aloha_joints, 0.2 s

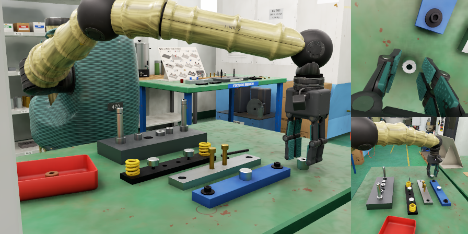R joints 111 1 59 57 -56 -78 -48, 913 119 887, 0 -1 -100, -100 -7 0, 40. Torso joints 476. Base. Camera 1378 -572 1125, -80 57 -19, 58 81 0
[1.941, 0.022, 1.029, 0.998, -0.970, -1.368, -0.834, 0.36, 0.476, 0.000, 0.000, 0.000]

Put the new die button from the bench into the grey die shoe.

[1.927, 0.028, 1.044, 1.003, -0.993, -1.367, -0.824, 0.36, 0.477, 0.000, 0.000, 0.000]
